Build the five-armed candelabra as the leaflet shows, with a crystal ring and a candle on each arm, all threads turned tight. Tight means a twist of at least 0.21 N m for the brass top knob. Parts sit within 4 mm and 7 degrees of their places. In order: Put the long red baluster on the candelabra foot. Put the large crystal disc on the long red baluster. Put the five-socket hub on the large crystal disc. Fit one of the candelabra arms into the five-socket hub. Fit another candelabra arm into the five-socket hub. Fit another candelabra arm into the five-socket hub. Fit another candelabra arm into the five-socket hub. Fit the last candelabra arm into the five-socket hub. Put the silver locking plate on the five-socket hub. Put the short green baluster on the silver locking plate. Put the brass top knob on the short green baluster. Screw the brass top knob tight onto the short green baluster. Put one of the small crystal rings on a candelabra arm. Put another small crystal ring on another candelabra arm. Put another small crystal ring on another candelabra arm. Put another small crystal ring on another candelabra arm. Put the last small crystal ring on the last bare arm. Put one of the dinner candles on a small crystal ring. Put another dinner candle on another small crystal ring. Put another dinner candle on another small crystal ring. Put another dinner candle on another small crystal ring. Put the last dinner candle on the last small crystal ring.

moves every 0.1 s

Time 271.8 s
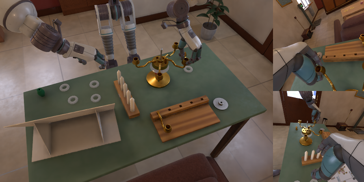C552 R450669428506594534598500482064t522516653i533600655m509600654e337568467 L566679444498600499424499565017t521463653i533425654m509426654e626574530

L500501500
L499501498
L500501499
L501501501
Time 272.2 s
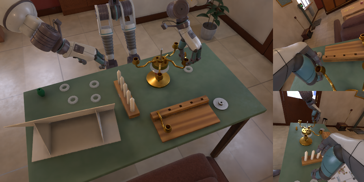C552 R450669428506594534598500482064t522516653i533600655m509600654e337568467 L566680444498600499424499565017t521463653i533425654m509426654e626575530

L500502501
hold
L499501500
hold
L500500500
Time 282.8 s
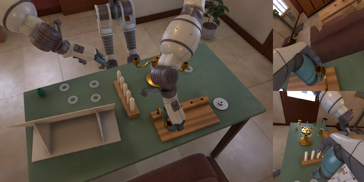C552 R450669428506594533598499482064t522516653i533600655m509600654e337568467 L540705365497599511442489581017t521465653i534427654m509428654e568600478

L501490502500501500500
L502480505500503500500
L506471513500508500500
L509471522500513501500e539472517
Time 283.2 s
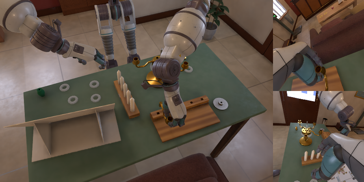C552 R450669428507594534598499482064t522516653i533600655m509600654e337568467 L541697368498599511449490585017t521465653i534427654m509428654e574595480

L513468528500517501500e546469522
L514465530500519501500e546469527
L513463531500520501500e544471530
L512463531500520501500e541473532
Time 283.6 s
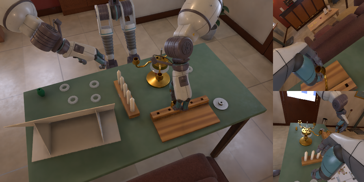C552 R450669428507594533598499482064t522516653i533600655m509600654e337568467 L546682381501600509473491596017t521465653i534427654m509428654e593582491

L511467532501520501500e538477532
L511469531501520501500e535480532
L510471530500519501500e531482531
L508475530500519501500e528485531
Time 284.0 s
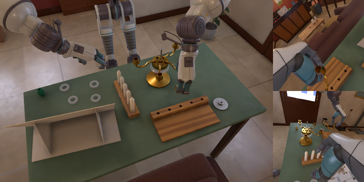C552 R450669428507594534598499482064t522516653i533600655m509600654e337568467 L550670394503600508501492600017t521465653i534427654m509428654e608573505

L506479530501520501500e524489529
L504482530501520501500e522492527
L502485529501520501500e520494526
L501490529501519502500e518498524
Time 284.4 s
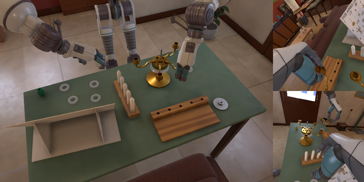C552 R450669428506594534598499482064t522516653i533600655m509600654e337568467 L552663406505600507530492595017t521465653i534427654m509428654e617569517

L499492528501519502500e516501522
L498496529501520501500e514504520
L497499529501520501500e512507518
L496499528501520501500e511508517
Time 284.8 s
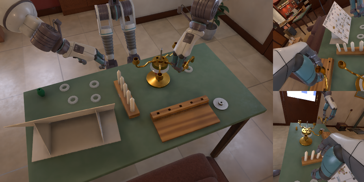C552 R450669428507594533598499482064t522516653i533600655m509600654e337568467 L551661418505600505555493583017t521465653i534427654m509428654e623570526

L495500528501520502500e510510515
L495502528501519501500
L495500528501519501500
L495500528501520501500
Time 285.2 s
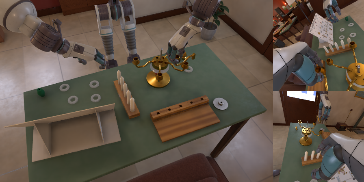C552 R450669428507594533598499482064t522516653i533600655m509600654e337568467 L548661430505600504576494565017t521465653i534427654m509428654e627574532

L496501528502520501500t501479494i498512496m500508497
L496501528501520501500e505508510
L496500528501519501500
L495500528501519501500
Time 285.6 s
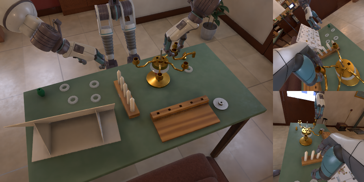C552 R450669428507594533598499482064t522516653i533600655m509600654e337568467 L546661442505600502591495541017t520465653i534427654m509428654e630578538

L495501529502520501500
L496501528501520501500
L495500528501520501500e502504505
L495501528501520501500e501502503
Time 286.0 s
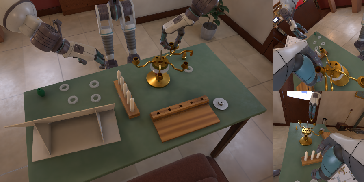C552 R450669428506594534598499482064t522516653i533600655m509600654e337568467 L544661453504600501599496513017t520465653i534427654m509428654e631581541

L495500528501520501500e501502502
L495501528501519501500
L496500528501519500500
L496499528501520500500
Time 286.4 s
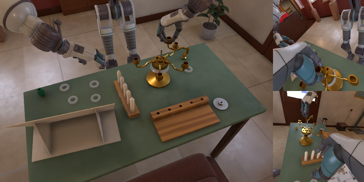C552 R450669428506594533598499482064t522516653i533600655m509600654e337568467 L542661465503600500599497485017t520465653i534427654m509428654e632583543

L495500528501520501500e499501499
L494501528501520501500e499500498
L495500528501520500500e499500498
L494501528501520500500e499502497
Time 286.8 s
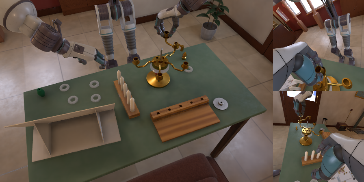C552 R450669428506594534598500482064t522516653i533600655m509600654e337568467 L540661477502600499590498457017t520465653i534427654m509428654e632583544

L488503527501519500500e497502492
L479507525502519501500e493503483
L466511519502517500500e487506470
L456515513501514500500t503479494m499509496e481509461
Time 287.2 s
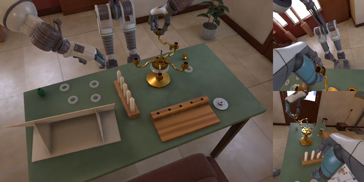C552 R450669428506594533598500482064t522516653i533600655m509600654e337568467 L530665486501600500577499436017t520465653i534427654m509428654e630585537

L458520508501511500500e480511462
L468522505500507500500e482512470
L482520503500504500500e489511483
L493517503e495510492
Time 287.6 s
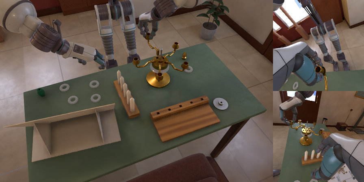C552 R450669428506594534598500482064t522516653i533600655m509600654e337568467 L518674488502600501570499429017t520465653i534427654m509428654e623590524

L499509501e499505499
Le501502501
hold
hold
